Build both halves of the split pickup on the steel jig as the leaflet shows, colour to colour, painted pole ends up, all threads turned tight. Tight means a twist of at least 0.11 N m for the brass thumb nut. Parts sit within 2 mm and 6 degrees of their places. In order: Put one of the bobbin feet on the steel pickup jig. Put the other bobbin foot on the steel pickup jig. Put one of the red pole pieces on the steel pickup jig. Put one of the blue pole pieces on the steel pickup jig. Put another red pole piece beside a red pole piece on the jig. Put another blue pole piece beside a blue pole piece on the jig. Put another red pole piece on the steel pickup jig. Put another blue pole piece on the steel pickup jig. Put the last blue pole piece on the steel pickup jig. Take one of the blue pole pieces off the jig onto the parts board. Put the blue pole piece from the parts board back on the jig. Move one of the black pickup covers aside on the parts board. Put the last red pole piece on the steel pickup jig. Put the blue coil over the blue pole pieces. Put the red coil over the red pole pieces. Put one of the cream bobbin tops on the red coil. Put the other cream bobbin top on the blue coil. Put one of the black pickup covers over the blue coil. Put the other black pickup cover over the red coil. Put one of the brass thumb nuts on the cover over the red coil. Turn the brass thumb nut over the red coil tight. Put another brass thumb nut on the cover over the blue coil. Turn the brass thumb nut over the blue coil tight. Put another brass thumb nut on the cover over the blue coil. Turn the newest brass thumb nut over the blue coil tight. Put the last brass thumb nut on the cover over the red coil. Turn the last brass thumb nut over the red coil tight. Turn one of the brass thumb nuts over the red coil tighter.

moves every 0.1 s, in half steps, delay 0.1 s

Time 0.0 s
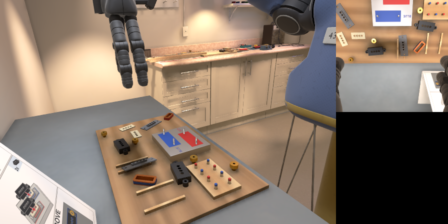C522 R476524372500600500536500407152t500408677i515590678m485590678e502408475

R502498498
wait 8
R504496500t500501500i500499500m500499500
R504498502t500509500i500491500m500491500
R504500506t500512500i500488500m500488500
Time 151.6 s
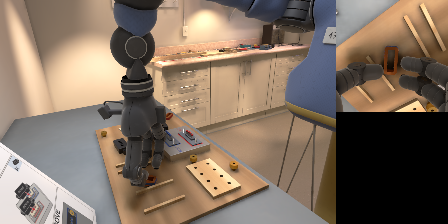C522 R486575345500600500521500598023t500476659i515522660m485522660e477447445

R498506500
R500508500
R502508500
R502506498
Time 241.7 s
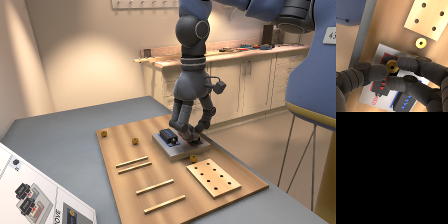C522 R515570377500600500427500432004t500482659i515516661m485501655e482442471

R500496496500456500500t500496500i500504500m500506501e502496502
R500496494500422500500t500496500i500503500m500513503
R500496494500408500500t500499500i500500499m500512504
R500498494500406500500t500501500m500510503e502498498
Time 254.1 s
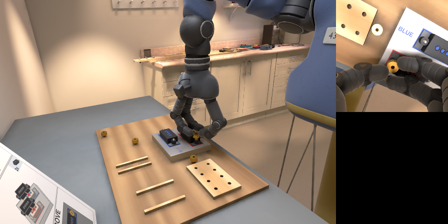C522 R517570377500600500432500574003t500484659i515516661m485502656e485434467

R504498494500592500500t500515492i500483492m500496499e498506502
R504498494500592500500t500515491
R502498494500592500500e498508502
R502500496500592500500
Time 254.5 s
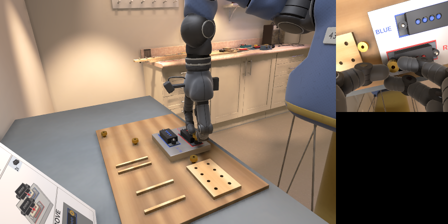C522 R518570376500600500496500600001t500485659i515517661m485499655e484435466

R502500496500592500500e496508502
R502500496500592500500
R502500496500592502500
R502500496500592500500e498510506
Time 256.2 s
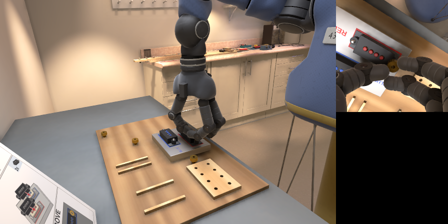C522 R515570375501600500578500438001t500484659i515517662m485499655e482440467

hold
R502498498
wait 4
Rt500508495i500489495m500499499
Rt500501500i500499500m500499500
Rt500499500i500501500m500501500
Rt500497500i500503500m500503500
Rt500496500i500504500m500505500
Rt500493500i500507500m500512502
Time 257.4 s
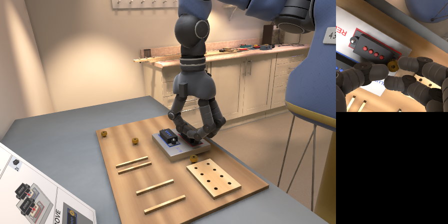C522 R515570375501600500579500438003t500483660i515518662m485500655e482440468

Rt500497499i500504499m500515503
Ri500500499m500513504
Rt500501499i500496499m500509503
Rt500501500
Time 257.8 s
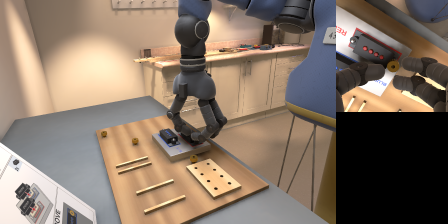C522 R515570375501600500579500438018t500478659i515523661m485514658e482440468

R504496498t500501500
R504492498
R504486498
R504482498500500502500
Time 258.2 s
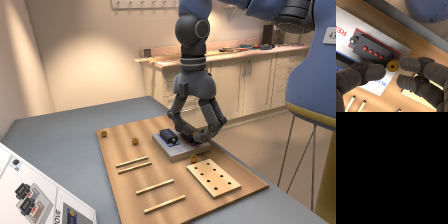C522 R515569375501600500579500438017t500479659i515519660m485518660e482439468

R498476498500494502500
R490472502500482500500
R478472507500466500500
R463478512500446500500e512492537
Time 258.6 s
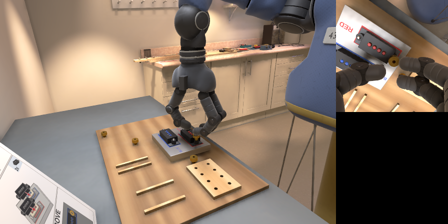C522 R514565375500600500582500443017t500479659i515519660m485518660e484437470

R453484514500432500500e512494537
R447488516502428500500e508500536
R447492518502426502500e509504532
R447496518500424502500e509504530
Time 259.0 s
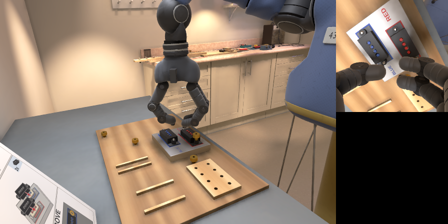C522 R503561378501600500599499487017t500479659i515519660m485518660e487435477

R447500518500422502500e507504528
R445502518500422502500e505506524
R445504518500424502500e505508520
R447510518500424502500e503508516
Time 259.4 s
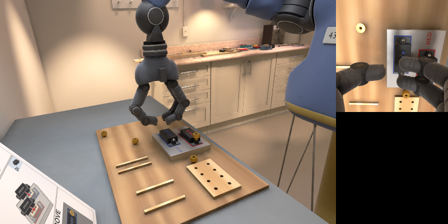C522 R491562382500600500589500545017t500479659i515519660m485518660e488436483

R447516518502422502500
R449520516502428502500
R457528514500438502500
R470532509500454502500e494518504
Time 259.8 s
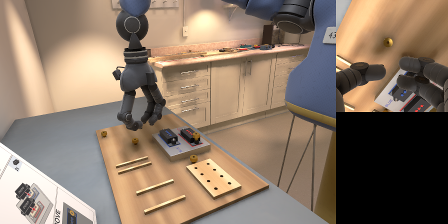C522 R479566386501600500550499586017t500479659i515519660m485518660e488437485

R482534505500472502500e492516498
R494524502500486502500
R500512500
R502504500
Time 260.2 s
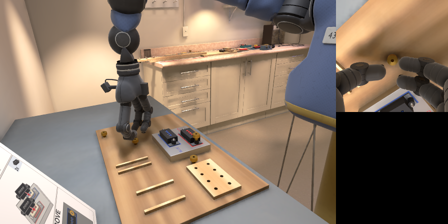C522 R473573388500600500528500596017t500479659i515519660m485518660e487440485

hold
hold
R502498498
R502502498
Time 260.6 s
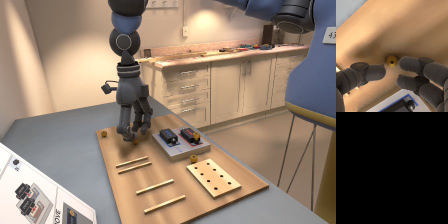C522 R473574388500600500527500596017t500479659i515519660m485518660e487441485

R502506498
R504508498
R504508498
R502508498
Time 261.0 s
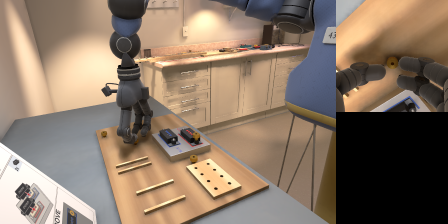C522 R473576388500600500528500596017t500479659i515519660m485518660e486442485

R502508500
R502508500
R502504498
R502500498
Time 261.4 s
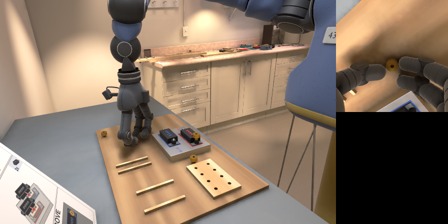C522 R473578388500600500528500596017t500479659i515519660m485518660e485444484

Rt500501500i500499499
Rt500505500i500494499m500495500
Ri500495500
Rt500504500i500495500m500495500
Rt500499500i500501500m500495500
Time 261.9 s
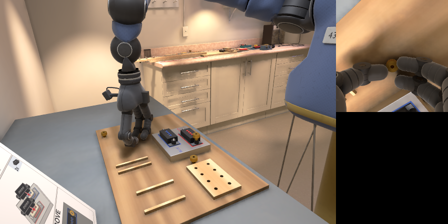C522 R473578388500600500528500596010t500483659i515516661m485514660e485444484

Ri500500499m500495500
Rm500495500
Rt500501500m500501500
Rt500503498i500498499m500500499
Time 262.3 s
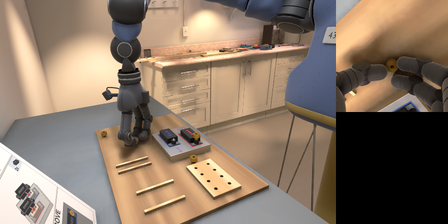C522 R473578388500600500528500596008t500482659i515516660m485509660e485444484

Rt500505498i500496499m500499499
Rt500505497i500495498m500497498
hold
Rt500504498i500494497m500498499
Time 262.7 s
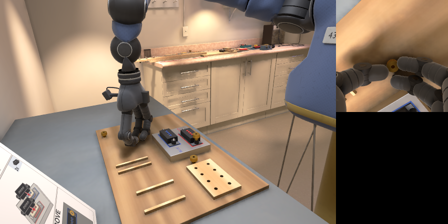C522 R473578388500600500528500596006t500484658i515517660m485508658e485444484

Rt500503499i500495498m500500501
Rt500501500i500496498m500501501
hold
R502494498
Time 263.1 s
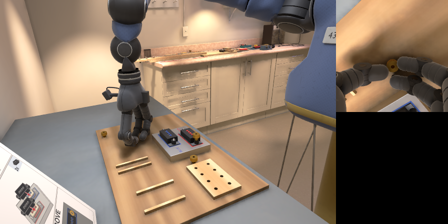C522 R473578388500600500528500596006t500483659i515516660m485508659e485444484

R504488498t500502499
R506476500500494500500
R508466502500486500500
R514464503500472500500e514478509
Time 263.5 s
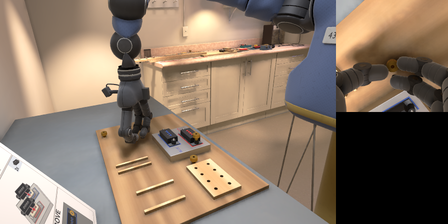C522 R474575388500600500524500597007t500483659i515516660m485508659e486442485

R522466505500454500500e516474509
R528470505502440500500t500503499i500496498
R532476507502430500500i500495498m500499500
R534482508500426498500e507500518
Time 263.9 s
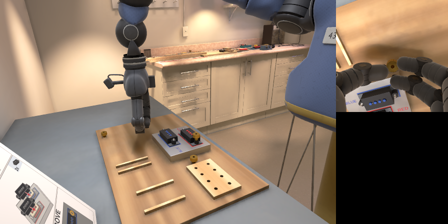C522 R479568390499600500479500598006t500483659i515516660m485508659e490435487

R534486510500424498500t500504498i500494498e501520528
R534490510500424500500i500494497m500499499e501518522
R534492508502426500500t500505498e503502512
R534492508502426500500i500493496m500498499e508494508
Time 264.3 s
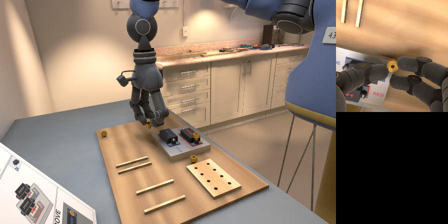C522 R485566392500600500434500575006t500484659i515516661m485507658e490437491

R532494507500428500500e510492510
R528498507500436498500
R524500507500446498500
R520504505500458500500
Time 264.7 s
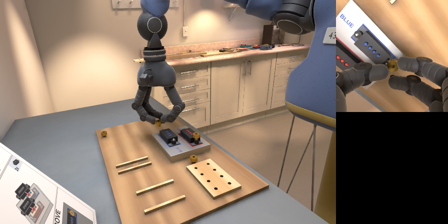C522 R491566393500600500405500532005t500484659i515517661m485506658e492435492

R514504503500470500500
R510504500502482500500
R506506500
hold
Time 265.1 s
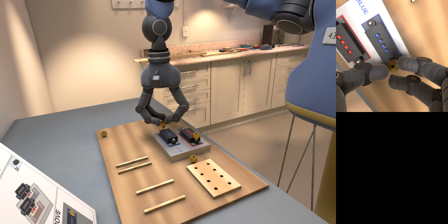C522 R494567394500600500401500513005t500484659i515517661m485505658e492435492

hold
R502498498500498500500
R502498498500490500500
R502498498500482500500
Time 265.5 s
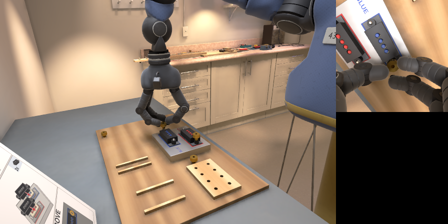C522 R494568394500600500400500510005t500484659i515517661m485505658e491436492

R502498500500478500500
R500498500500478500500e502498504
R500500500500486500500
hold
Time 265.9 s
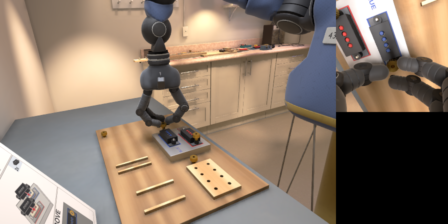C522 R493568394500600500400500496005t500484659i515517661m485505658e492435492

R504500498
R504500500
Rt500503498i500493497m500501501
Rt500504498
R502500500i500492497
Rt500505498i500492496m500499500
hold
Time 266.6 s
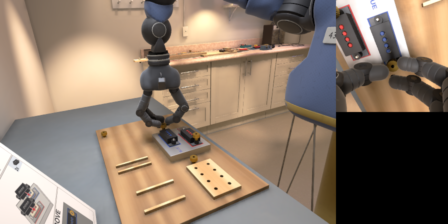C522 R493568394500600500400500495005t500484659i515517661m485506658e492435492

R502498500
R502496500
R504496502
hold
hold
R504498502
R504500502
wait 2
R502498502
R502496504
hold
R504496506
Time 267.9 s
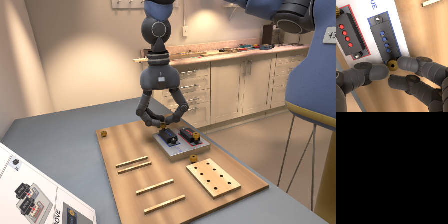C522 R493568394500600500400500495004t500484660i515517661m485505658e492436492

R504498506
R504500504
hold
R504502504
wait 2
R502500500
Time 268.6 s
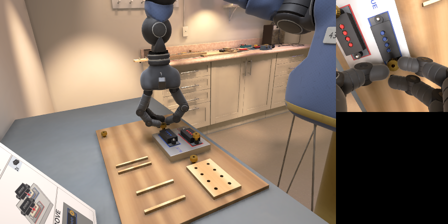C522 R494568395500600500400500495004t500484659i515517661m485505658e492436493

R502500498
hold
hold
R504502498500540500500
R506502498500578500500e498510504
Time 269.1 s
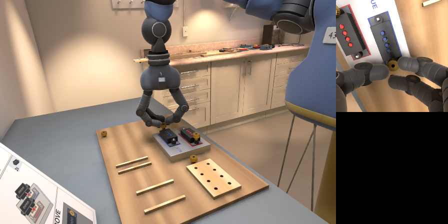C522 R494568394500600500400500495004t500484659i515517661m485505658e492436492

R506502496500590502500
R506502494500592502500
R506500494500592500500e496512502
R506500494500594500500
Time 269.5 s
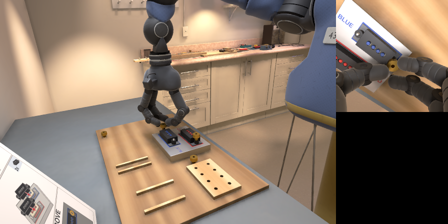C522 R494568394500600500416500555004t500484659i515517660m485505658e491438492

R504500494500594500500e496508500
R502500494500592500500
R502500492500592500500
R502500492500592500500e494514502
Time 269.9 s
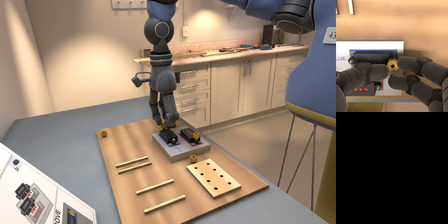C522 R495568393500600500472500596004t500484659i515517660m485505658e490438491

R500500494500594500500e496508500
R498500494500596500500
R498500494500596500500e496514504
R498500496500596500500
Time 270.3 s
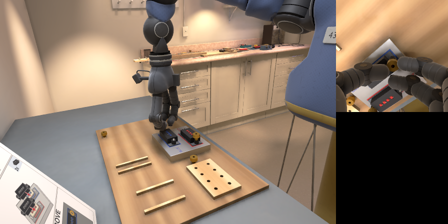C522 R495568392500600500541500591004t500484659i515517660m485505658e489440491

R496500496500596500500e498510504
R496500498500596500500
R496500498500596502500
R496500500500596502500e498512506
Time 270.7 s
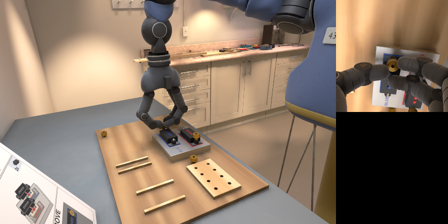C522 R494568391500600500591500540004t500484660i515517660m485505658e488442491

R496500500500598500500
R496500502500596500500e498514510
R496500502500596500500
R498500502500596500500e497516512
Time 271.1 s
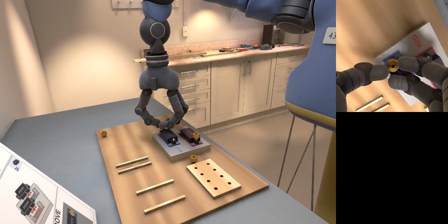C522 R492569391500600500592500461004t500484659i515517660m485505658e488444492

R498500504500596500500
R500500504500598502500e499514512
R502500504500598502500e501510512
R502500504500596500500
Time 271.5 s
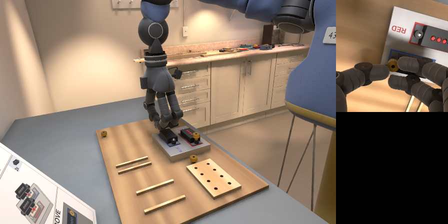C522 R492569392500600500550500413004t500484659i515517660m485505658e488446493

R502500504500596500500e499514514
R504500504500596500500
R506500504500596500500e501512512
R506500504500596502500
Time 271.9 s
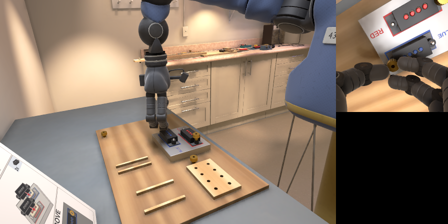C522 R492569393500600500471500404004t500484659i515517660m485505658e488448495

R506500504500594502500e502510510
R506500502500592500500
R506500502500578500500t500502499i500495498
R504498500500542500500t500501500i500499500
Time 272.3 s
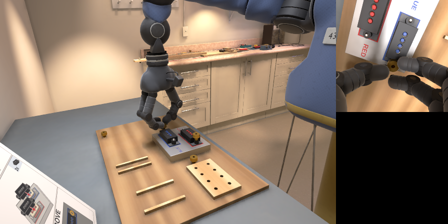C522 R493569394500600500420500439004t500484659i515517660m485505658e488449496

Rt500499500i500501500m500501500
R502496500t500497500i500503500m500503500
R502496498500486500500t500495500i500504500m500505500e502496504
R500500496500450500500i500505500m500508501
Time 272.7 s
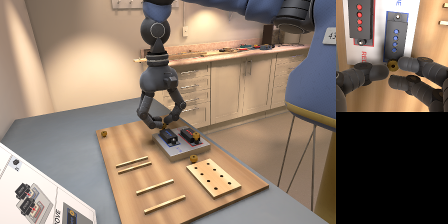C522 R493568394500600500411500454008t500483660i515519661m485507658e488450496

R498502496500420502500t500498499i500501499m500510501e500500500
R498502494500408502500i500498499m500508501
R498498494500406500500i500497500m500505501e502494498
R500496494500408500500i500498500
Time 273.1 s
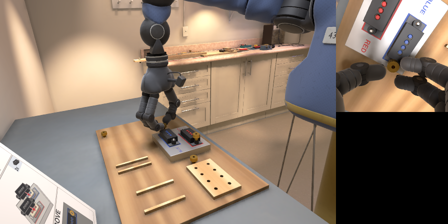C522 R492569394500600500445500416016t500480659i515521660m485516659e488449496

R500496492500408500500
R502498492502408500500e498494494
R502498494502406500500e500488492
R504498494500404500500
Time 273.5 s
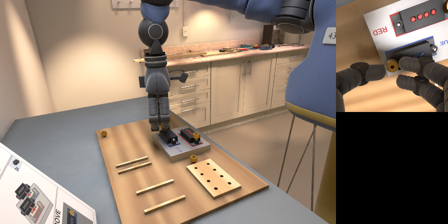C522 R492569392500600500513500401016t500479659i515519660m485518660e488447494

R506498494500404500500
R506498494500404502500e500494496
R506496494500404502500
R508496494500402500500e502492498
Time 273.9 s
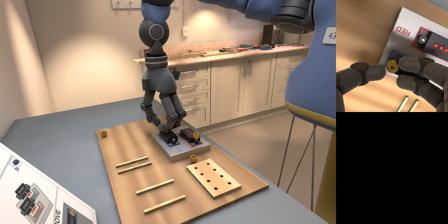C522 R492569391500600500576500435016t500479659i515519660m485518660e487445492

R508498496500404500500e504492498
R508498498500404500500
R508496500500404500500
R508496500500404500500e504494502
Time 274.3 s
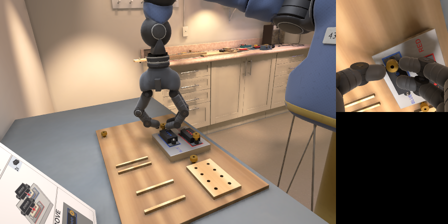C522 R493569391500600500600500504016t500479659i515519660m485518660e488443491

R508498502500406502500e504494500
R506498502500406502500e504496504
R506498502500408500500
R506496502502408500500
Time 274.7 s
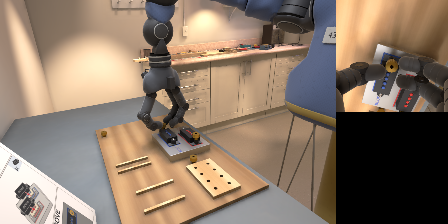C522 R494569392500600500565500576016t500479659i515519660m485518660e489441491

R504496504502408500500e504496506
R504498504500408500500
R504498504500406500500e506496510
R502498506500406500500
